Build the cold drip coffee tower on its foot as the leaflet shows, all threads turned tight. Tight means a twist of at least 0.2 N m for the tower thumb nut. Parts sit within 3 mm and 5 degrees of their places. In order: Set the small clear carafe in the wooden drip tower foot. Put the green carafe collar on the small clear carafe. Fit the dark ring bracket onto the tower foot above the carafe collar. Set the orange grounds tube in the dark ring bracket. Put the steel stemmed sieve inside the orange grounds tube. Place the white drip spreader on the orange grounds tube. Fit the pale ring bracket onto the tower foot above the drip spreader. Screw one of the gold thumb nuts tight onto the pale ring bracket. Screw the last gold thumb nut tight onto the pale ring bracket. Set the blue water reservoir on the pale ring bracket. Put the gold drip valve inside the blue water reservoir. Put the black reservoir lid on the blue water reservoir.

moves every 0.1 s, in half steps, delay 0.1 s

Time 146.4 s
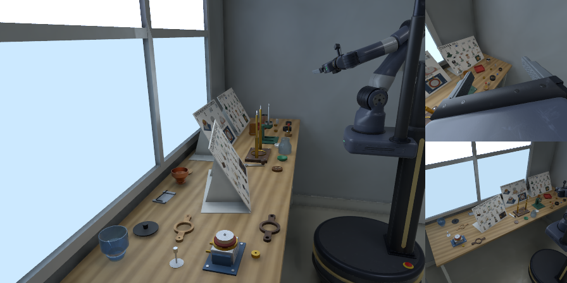C519 R652550695476523594589466531110e744505650

hold
R493510496496496499500
R481524491491492498462
R465544479486484495500
R448564468481476494500
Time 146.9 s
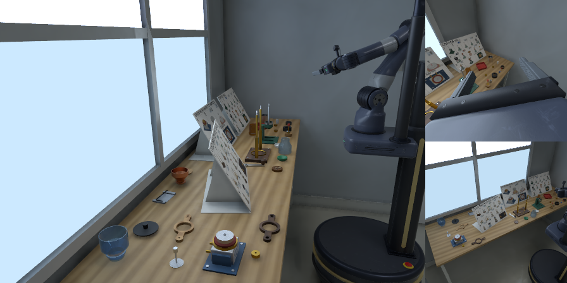C519 R648555692470529591586466539092e742504650

R437574460477472496500
R429576456476472497500
R428578452474472499500
R428578452475474502500
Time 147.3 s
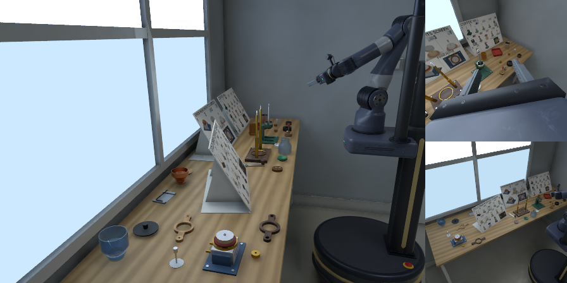C519 R634572682454544577575473560072e730499649

R428576455476476503500
R427578459477478501500
R428582463479482500500
R431584469479484500500
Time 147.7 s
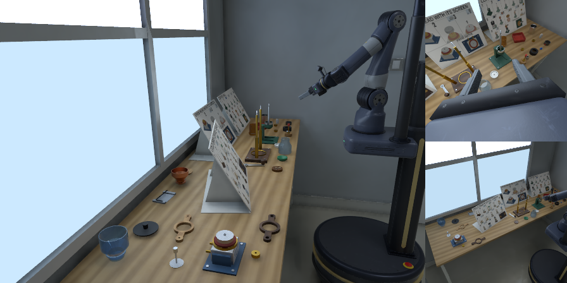C519 R618588673443555561565484575072e708494645

R437590474479486497500
R446596479478488494500
R457602486480488493500
R464606489480490490500
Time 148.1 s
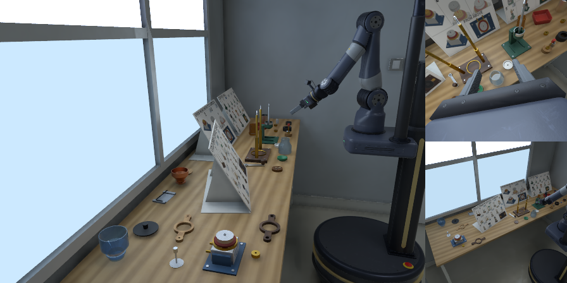C519 R606609668440565547557494582072e680496643

R477600493481492488500
R486586498485494490500
R493568499487496491500
R497546500490498494500
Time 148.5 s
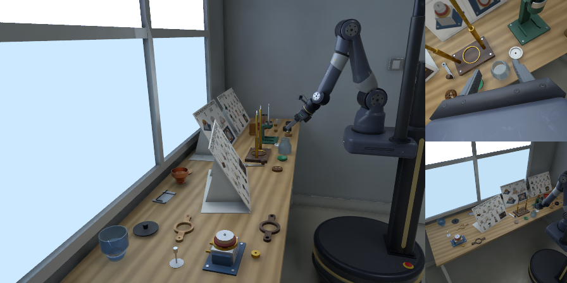C519 R602628667444575536553499585072e659504646

R501526501496500496500
hold
hold
hold
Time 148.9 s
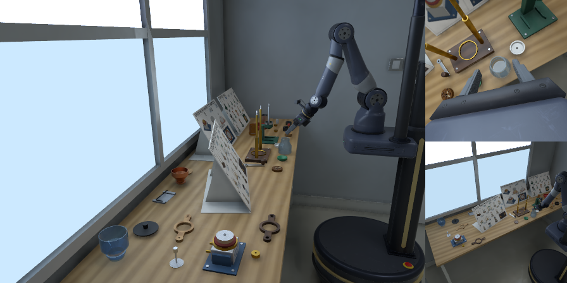C519 R602632667446577534553500585072e656506647

hold
hold
R501498501
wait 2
R501502501
R495514506
R488526511
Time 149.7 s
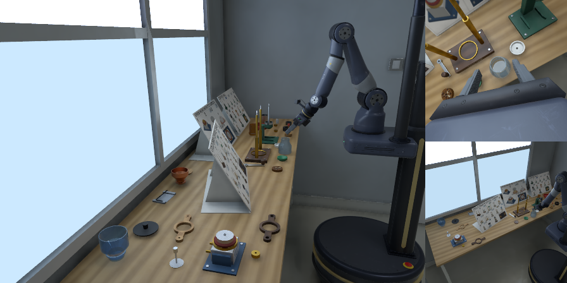C519 R602632667446577534553500585072e654506647

R484536512
R484540512
R485536511
R489530509
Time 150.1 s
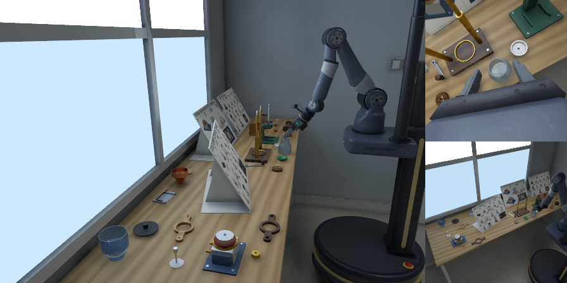C519 R599639670446577534553500585072e647511649

R493524507
R493518505
R497510503
hold
